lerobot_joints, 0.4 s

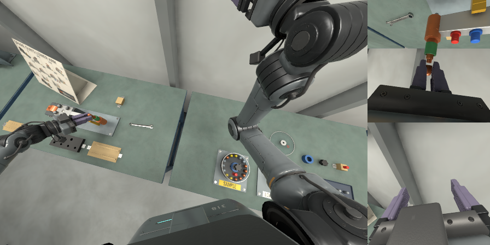R joints 44 5 -5 136 8 -97 -1, 538 -240 669, 99 0 -14, 0 -100 0, 94. L joints 68 74 -96 76 -22 42 53, 550 445 205, 46 -68 -57, 83 56 0, 15. Torso joints 581. Base. Camera 211 -11 825, 30 -7 -95, -21 -98 0
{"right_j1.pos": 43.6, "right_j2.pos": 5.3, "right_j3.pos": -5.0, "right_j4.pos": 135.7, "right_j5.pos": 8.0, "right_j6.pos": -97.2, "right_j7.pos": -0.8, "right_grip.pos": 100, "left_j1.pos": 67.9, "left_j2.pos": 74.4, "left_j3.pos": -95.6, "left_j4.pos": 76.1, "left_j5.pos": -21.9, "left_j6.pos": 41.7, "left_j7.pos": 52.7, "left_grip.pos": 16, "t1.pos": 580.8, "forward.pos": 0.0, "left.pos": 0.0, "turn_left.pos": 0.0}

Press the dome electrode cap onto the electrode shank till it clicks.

{"right_j1.pos": 43.6, "right_j2.pos": 5.3, "right_j3.pos": -5.0, "right_j4.pos": 135.7, "right_j5.pos": 8.0, "right_j6.pos": -97.2, "right_j7.pos": -0.8, "right_grip.pos": 100, "left_j1.pos": 67.2, "left_j2.pos": 74.0, "left_j3.pos": -95.5, "left_j4.pos": 75.7, "left_j5.pos": -21.2, "left_j6.pos": 41.7, "left_j7.pos": 52.7, "left_grip.pos": 0, "t1.pos": 580.8, "forward.pos": 0.0, "left.pos": -0.1, "turn_left.pos": 0.0}
